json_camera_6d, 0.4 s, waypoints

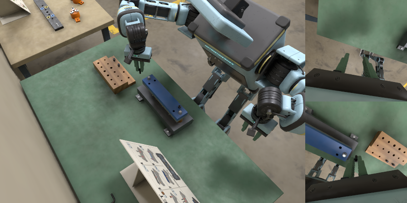R -59 -153 1147, 3 56 83, -98 -16 14, 11. L 370 119 942, 3 57 82, -65 -61 45, 42. Base. Camera 1028, -3 -57 -82
{"right": {"position": [-0.059, -0.153, 1.147], "rotation": [-0.212, 0.812, -0.544, -0.977, -0.160, 0.143], "gripper": 0.011}, "left": {"position": [0.370, 0.119, 0.942], "rotation": [-0.760, 0.546, -0.353, -0.649, -0.611, 0.454], "gripper": 0.042}, "base": [0.000, 0.000, 0.000]}

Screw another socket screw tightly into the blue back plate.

{"right": {"position": [-0.022, -0.113, 1.129], "rotation": [0.075, 0.822, -0.564, -0.997, 0.080, -0.017], "gripper": 0.000}, "left": {"position": [0.370, 0.119, 0.943], "rotation": [-0.760, 0.546, -0.353, -0.649, -0.611, 0.453], "gripper": 0.042}, "base": [0.000, 0.000, 0.000]}
